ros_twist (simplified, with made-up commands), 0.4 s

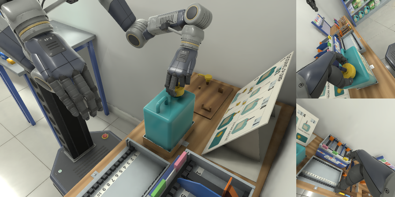R 517 -152 397, 0 0 -100, 100 0 0, 96, tips 15 -12 123, 21 106 124, 4 106 125, -13 107 122, -28 104 102. L 531 180 221, 0 1 -100, -20 98 1, 46, tips 16 -14 124, 24 -75 125, 7 -76 125, -10 -41 57, -22 -41 52. Base. Camera 878 -307 694, -53 53 -66, 74 67 -5

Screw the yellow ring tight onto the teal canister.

right_twist: {linear: {x: 0.001, y: 0.001, z: 0.000}, angular: {x: 0.00, y: 0.00, z: 0.00}}
right_gripper: {position: 0.096}
right_thumb: {thumb_x: 0.000, thumb_y: 0.000, thumb_z: 0.000}
right_index: {index_x: 0.000, index_y: 0.000, index_z: 0.000}
right_middle: {middle_x: 0.000, middle_y: 0.000, middle_z: 0.000}
right_ring: {ring_x: 0.000, ring_y: 0.000, ring_z: 0.000}
right_little: {little_x: 0.000, little_y: 0.000, little_z: 0.000}
left_twist: {linear: {x: -0.002, y: 0.001, z: 0.001}, angular: {x: -0.01, y: 0.01, z: -1.58}}
left_gripper: {position: 0.032}
left_thumb: {thumb_x: 0.000, thumb_y: 0.000, thumb_z: 0.000}
left_index: {index_x: 0.000, index_y: 0.000, index_z: 0.000}
left_middle: {middle_x: 0.000, middle_y: 0.000, middle_z: 0.000}
left_ring: {ring_x: 0.000, ring_y: 0.000, ring_z: 0.000}
left_little: {little_x: 0.000, little_y: 0.000, little_z: 0.000}
cmd_vel: {linear: {x: 0.000, y: 0.000}, angular: {z: 0.000}}
